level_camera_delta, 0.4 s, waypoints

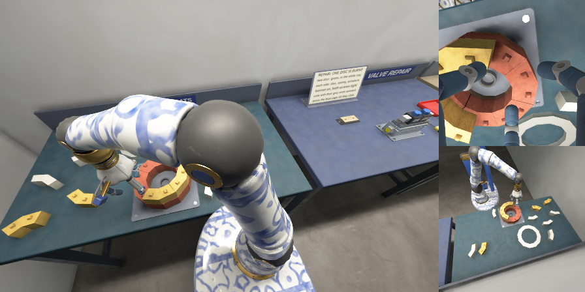R -285 502 236, 0 100 2, -87 0 49, 63, tips 0 -39 146, 34 20 147, -34 19 147. Base. Camera 653, 0 78 62, 100 0 0

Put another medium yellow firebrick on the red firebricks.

R398570526499533501501t500501500i500500500m500500500 B500502500
